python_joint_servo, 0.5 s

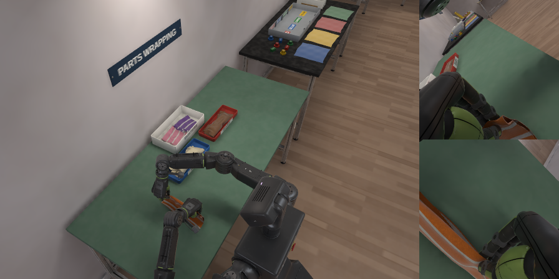R joints 90 8 -85 46 104 -85 -59, 576 -41 85, 1 -31 -95, -12 94 -31, 0, tips 14 39 125, 21 51 126, 5 50 125, -13 48 121, -28 49 109. L joints 54 27 -54 110 86 -65 -26, 389 -47 84, 0 -30 -95, 4 95 -30, 0, tips 15 -34 124, 20 -48 125, 4 -46 125, -13 -47 121, -28 -49 110. Torso joints 349. Base. Camera -75 551 1407, 37 -57 -73, -84 -53 -1
right.servo_j([1.568, 0.138, -1.489, 0.805, 1.812, -1.476, -1.025])
right.gripper.move(0.000)
right.move_thumb(0.014, 0.039, 0.125)
right.move_index(0.021, 0.051, 0.126)
right.move_middle(0.005, 0.050, 0.125)
right.move_ring(-0.013, 0.048, 0.121)
right.move_little(-0.028, 0.049, 0.109)
left.servo_j([0.938, 0.475, -0.942, 1.921, 1.492, -1.131, -0.453])
left.gripper.move(0.000)
left.move_thumb(0.015, -0.034, 0.124)
left.move_index(0.020, -0.048, 0.125)
left.move_middle(0.004, -0.046, 0.125)
left.move_ring(-0.013, -0.047, 0.121)
left.move_little(-0.028, -0.049, 0.110)
torso.move(0.349)
base.move(0.000, 0.000, 0.000)

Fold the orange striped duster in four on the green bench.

right.servo_j([1.517, 0.218, -1.491, 0.876, 1.784, -1.434, -1.031])
right.move_thumb(0.017, 0.057, 0.117)
right.move_index(0.020, 0.039, 0.121)
right.move_middle(0.005, 0.045, 0.123)
right.move_ring(-0.013, 0.047, 0.122)
right.move_little(-0.027, 0.049, 0.109)
left.servo_j([0.904, 0.410, -0.995, 1.869, 1.416, -1.083, -0.465])
left.move_thumb(0.017, -0.048, 0.119)
left.move_index(0.020, -0.039, 0.121)
left.move_middle(0.005, -0.043, 0.123)
